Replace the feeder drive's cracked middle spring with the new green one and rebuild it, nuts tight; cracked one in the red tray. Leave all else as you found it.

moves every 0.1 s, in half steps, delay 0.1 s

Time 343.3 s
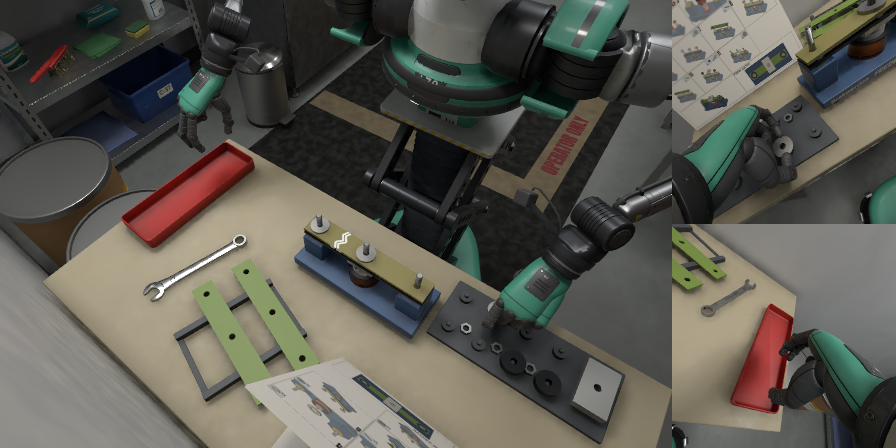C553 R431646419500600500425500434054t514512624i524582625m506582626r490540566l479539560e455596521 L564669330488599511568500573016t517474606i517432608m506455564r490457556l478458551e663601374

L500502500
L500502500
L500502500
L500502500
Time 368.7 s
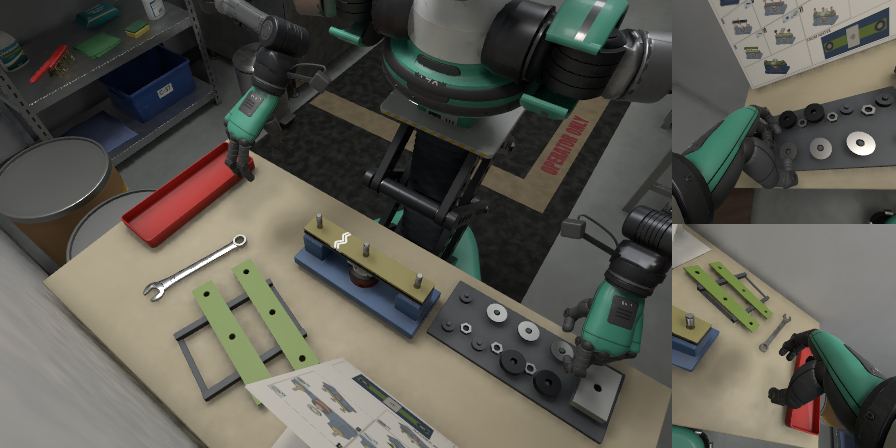C553 R463638390500600500430499429054t514512624i524582625m506582626r490540566l479539560e435600480 L585662312486599504531501595024t516480606i516426607m506457571r490459562l479461556e667604386

R579484427500492500500 L450438493494518483500
R579488427500494500500 L457450494495514485500r500500502l500500502
R579492427500494500500 L469462495495510489500
R580494427500494500500 L484478499497506495500r500501501
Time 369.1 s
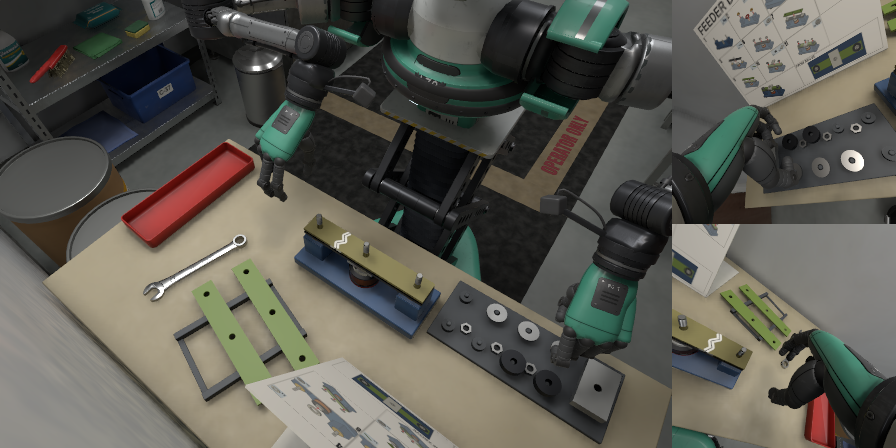C553 R481635372500600501434500425054t514512624i524582625m506582626r490540566l479539560e439599448 L576648311499600501542500591024t517480606i516426607m506457574r490459565l478461558e662602372

R581496428498494501500 Lr500501501l501500501
R581500428497494499500
R579502429497494499500
R571512435500494500500
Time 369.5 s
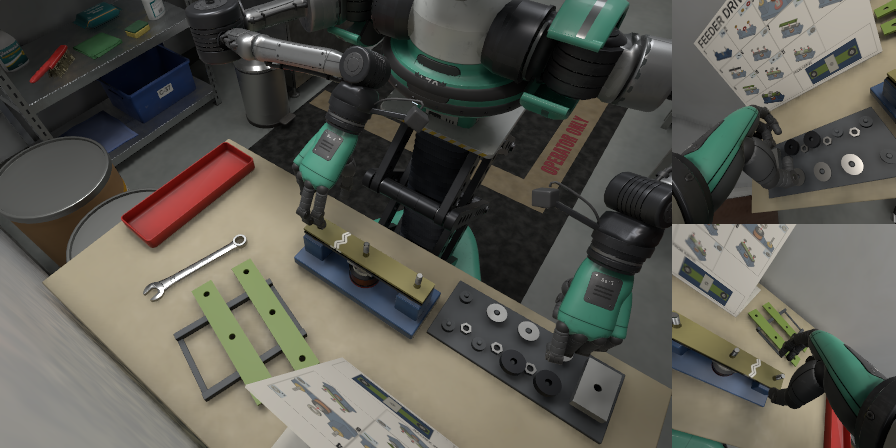C553 R496634359500600501437500423054t514512624i524582625m506582626r490540566l479539560e446598432 L575646311500600500544500590024t517480606i516426607m506457574r490460566l479461559e662601371

R558524446
R533536467497496499500 L500500500
R512542488497498499500
R500530500
